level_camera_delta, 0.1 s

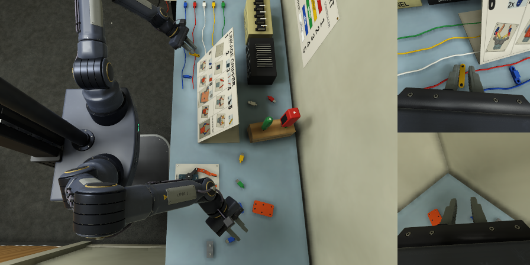R 128 880 -71, 57 60 -56, -70 1 -71, 27. L -37 1070 765, 68 68 -26, -36 0 -93, 17. Base. Camera 1917, -1 96 30, 100 1 0

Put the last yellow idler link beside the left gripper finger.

R500500500500500500500 L511518497500500500514 B500500500
